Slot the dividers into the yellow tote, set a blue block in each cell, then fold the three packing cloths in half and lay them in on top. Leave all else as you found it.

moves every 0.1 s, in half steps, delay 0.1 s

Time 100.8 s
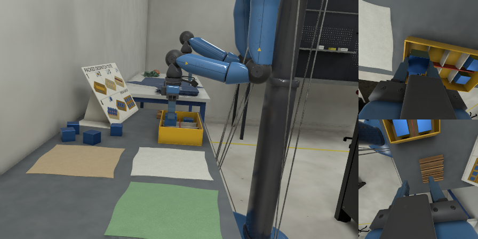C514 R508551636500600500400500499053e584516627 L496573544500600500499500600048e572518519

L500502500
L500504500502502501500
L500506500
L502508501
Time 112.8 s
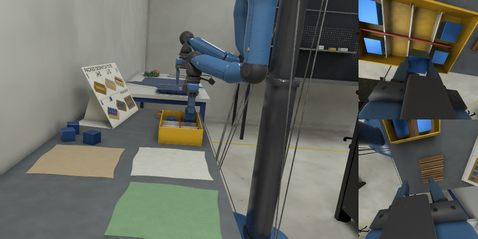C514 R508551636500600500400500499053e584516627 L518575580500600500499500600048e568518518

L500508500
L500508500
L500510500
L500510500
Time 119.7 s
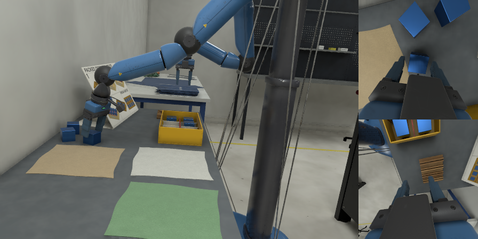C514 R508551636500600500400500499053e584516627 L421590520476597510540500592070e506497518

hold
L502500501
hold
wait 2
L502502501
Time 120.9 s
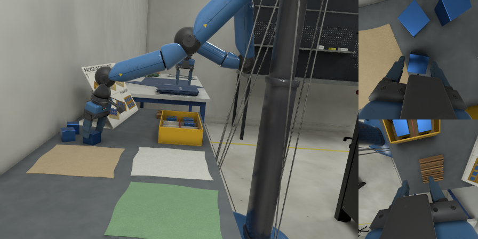C514 R508551636500600500400500499053e584516627 L421590521476597510540500592070e506497518

L500500500500500500460
L500498500500500500460
L500498500500500500490
L500498500500500500490
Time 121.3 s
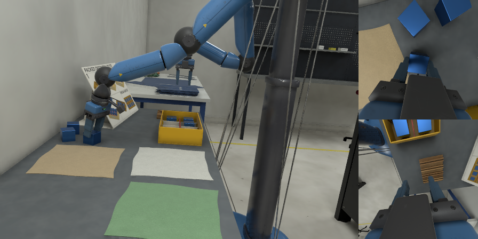C514 R508551636500600500400500499053e584516627 L421590521477597510540500592048e506497518

L500498500500500500490
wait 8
L498488499
L498476499
L500456500
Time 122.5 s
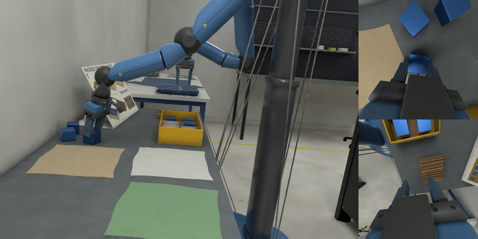C514 R508551636500600500400500499053e584516627 L421589521477597510540500592048e508498518

L502436501
L503422502
L506418502
L519434508500498500500
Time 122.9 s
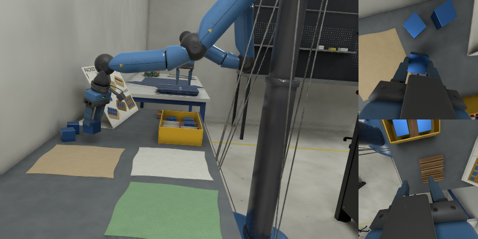C514 R508551636500600500400500499053e584516627 L422572521476597510540500592048e514503519

L537454517500496500500
L560478526500494500500
L573492532500490500500
L581500535500490500500
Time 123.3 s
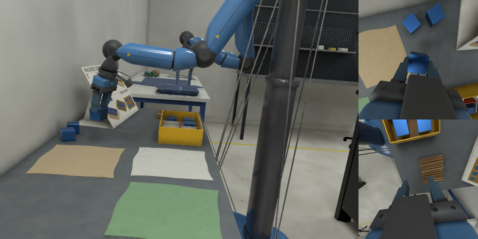C514 R508551636500600500400500499053e584516627 L433567526476597509535500594048e528510521

L581498535500490500500
L582500533500490500500
L579500534500490500500
L579500534500490500500
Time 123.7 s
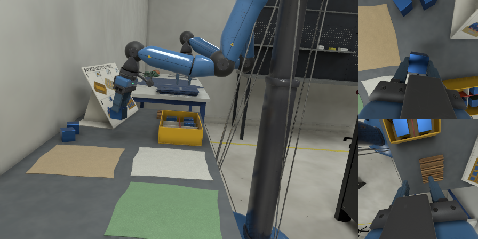C514 R508551636500600500400500499053e584516627 L451567533475597507528500596048e545516523

L577498533500490500500
L580500532500490500500
L580500532500492500500
L579498534502492501500
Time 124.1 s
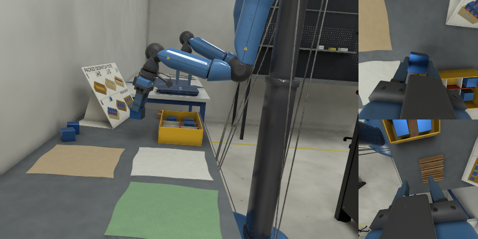C514 R508551636500600500400500499053e584516627 L467567539474597505521501598048e562518522

L579498534501490498500
L580500532501490498500
L579500534500490500500
L579500534500490500500
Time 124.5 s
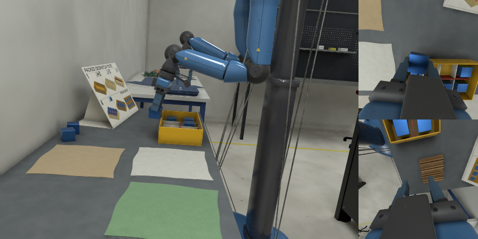C514 R508551636500600500400500499053e584516627 L486567548474597503513501599048e576518517

L581500535500490500500
L579500534500490500500
L580498532501492498500
L580498532503492500500
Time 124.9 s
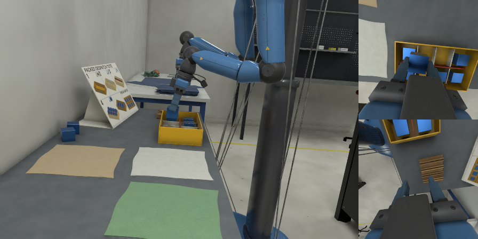C514 R508551636500600500400500499053e584516627 L502567554474596500506501600048e584515508

L576502532502490501500
L557516523500492500500
L537526517
L517526510501498498500
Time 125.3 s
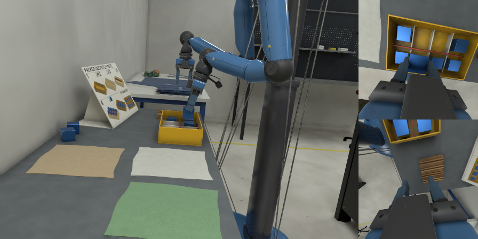C514 R508551636500600500400500499053e584516627 L517570560473596499500501600048e583514499

L505520503
L500510500
L500502500
hold
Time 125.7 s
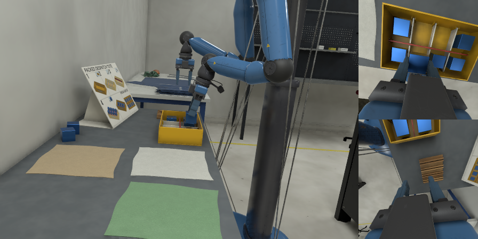C514 R508551636500600500400500499053e584516627 L517573561474597500499500600048e583514499

hold
hold
L500502500
L499506502
L499508502
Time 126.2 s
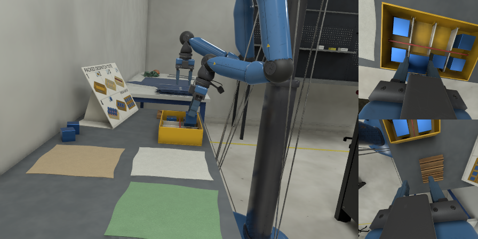C514 R508551636500600500400500499053e584516627 L517574561474597500499500600048e583514499

L502508501
L502508501
L500508500
L500510500
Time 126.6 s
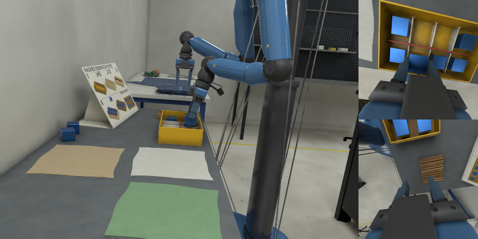C514 R508551636500600500400500499053e584516627 L517576561474597500499500600048e583514500

L502510501
L500508503
L499508502
L500510500
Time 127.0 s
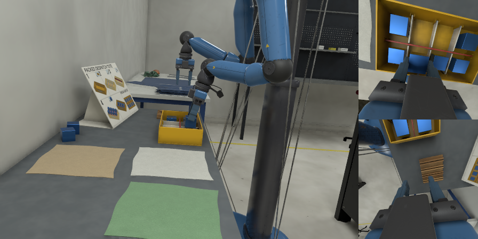C514 R508551636500600500400500499053e584516627 L517579561474597500499500600048e583514500

L500510500
L502508501
L502508501
L500510500
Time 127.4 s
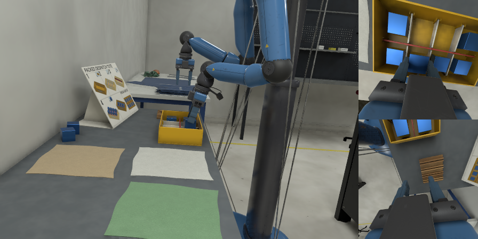C514 R508551636500600500400500499053e584516627 L517581562474597500499500600048e582514500

L500510500
L500508500
L500508500
L500510500
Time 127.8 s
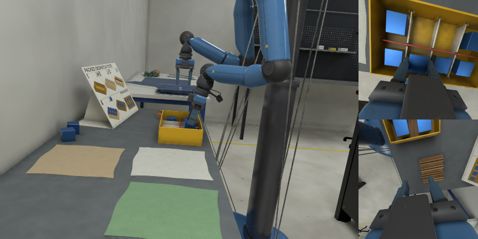C514 R508551636500600500400500499053e584516627 L517584562474597500499500600048e582514500

L500510500
L500508500
L502508501
L503510500
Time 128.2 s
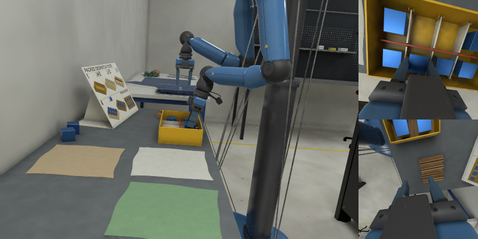C514 R508551636500600500400500499053e584516627 L517586562474597500499500600048e582514501

L501508498
L500508500
L500508500
L500504500
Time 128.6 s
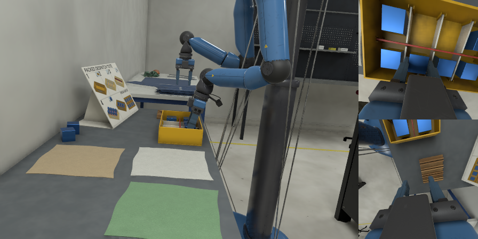C514 R508551636500600500400500499053e584516627 L517589561474597500499500600048e582514501

L500500500
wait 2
L500500500500500500510
L500500500500500500505
hold
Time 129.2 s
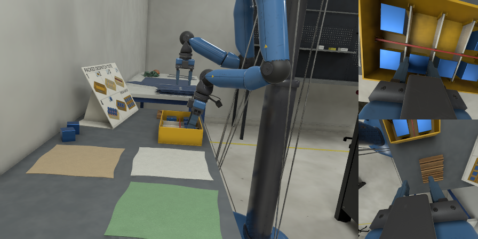C514 R508551636500600500400500499053e584516627 L517589561474597500499500600048e582514501

hold
hold
hold
hold
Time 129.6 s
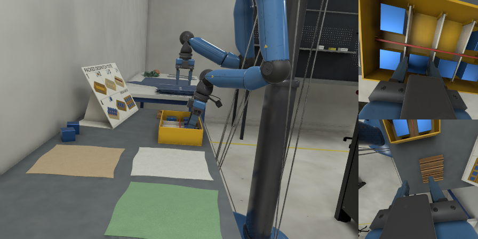C514 R508551636500600500400500499053e584516627 L517589561474597500499500600053e582514501

hold
L502490501
L502476501
L500458500
L497444498
